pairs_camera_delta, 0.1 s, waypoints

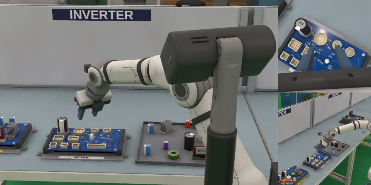R -176 74 1553, -28 60 75, 85 -20 48, 43. Camera 1578, 0 -92 -38

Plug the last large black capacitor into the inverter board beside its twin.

position x=+75 y=+4 z=+0 rotation rx=-0.6 ry=-20.8 rz=-8.7
